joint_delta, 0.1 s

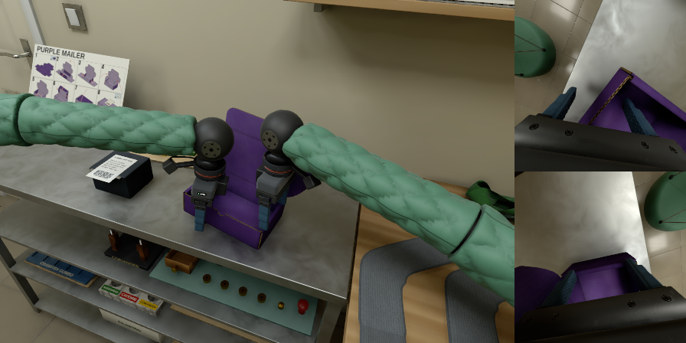R joints 95 28 -84 99 95 -97 -11, 764 -7 77, 0 1 -100, -99 13 0, 90. L joints 108 40 -104 109 101 -91 -9, 722 154 50, -3 13 -99, 97 25 0, 84. Torso joints 470. Base. Camera 242 -136 563, 78 26 -57, 35 -94 5

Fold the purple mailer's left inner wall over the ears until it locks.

R492500491502491505505501 L519499513490522479492500 T498 B500500500
